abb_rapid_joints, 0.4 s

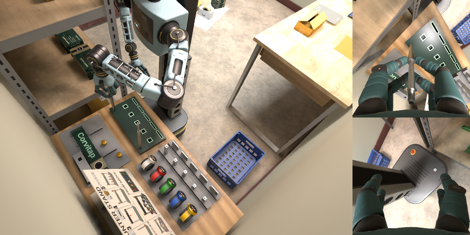R joints -22 53 -63 89 123 -8 5, 63 -168 591, 6 61 -79, 63 -64 -45, 112, tips 19 -66 131, 19 66 131, -19 66 131, -19 -66 131. L joints 78 54 -67 116 90 -105 22, 421 203 1045, 0 0 -100, -78 62 0, 9, tips 19 12 130, 19 -13 130, -19 -6 128, -19 5 128. Torso joints 725. Base. Camera 589 856 1880, -36 -39 -85, -82 57 9
T_ROB_R: MoveAbsJ [-22.5,52.6,-62.6,88.8,123.2,-7.9,4.8], vmax, fine, tool0;
T_ROB_R: g_MoveTo 111.7;
T_ROB_R: Set_thumb [18.6,-66.0,131.1];
T_ROB_R: Set_index [18.6,65.9,131.1];
T_ROB_R: Set_middle [-18.6,65.9,131.1];
T_ROB_R: Set_ring [-18.6,-65.9,131.1];
T_ROB_L: MoveAbsJ [78.4,54.3,-67.0,115.9,89.8,-105.0,21.6], vmax, fine, tool0;
T_ROB_L: g_MoveTo 9.0;
T_ROB_L: Set_thumb [18.8,12.5,130.1];
T_ROB_L: Set_index [18.6,-12.7,130.3];
T_ROB_L: Set_middle [-18.6,-6.4,127.7];
T_ROB_L: Set_ring [-18.6,5.5,128.1];
Set_torso [724.8];
Set_base [0.0,0.0,0.0];

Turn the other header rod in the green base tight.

T_ROB_R: MoveAbsJ [-22.6,52.5,-62.5,88.7,123.1,-7.8,4.7], vmax, fine, tool0;
T_ROB_R: Set_thumb [18.6,-65.8,131.2];
T_ROB_R: Set_index [18.6,65.7,131.2];
T_ROB_R: Set_middle [-18.6,65.7,131.2];
T_ROB_R: Set_ring [-18.6,-65.7,131.2];
T_ROB_L: MoveAbsJ [79.7,50.6,-68.5,113.9,89.4,-104.7,-38.2], vmax, fine, tool0;
T_ROB_L: g_MoveTo 0.0;
T_ROB_L: Set_thumb [18.7,3.8,126.8];
T_ROB_L: Set_index [18.6,1.3,123.7];
T_ROB_L: Set_middle [-18.6,0.7,124.3];
T_ROB_L: Set_ring [-18.6,-1.2,124.0];
Set_base [-0.1,0.0,0.0];
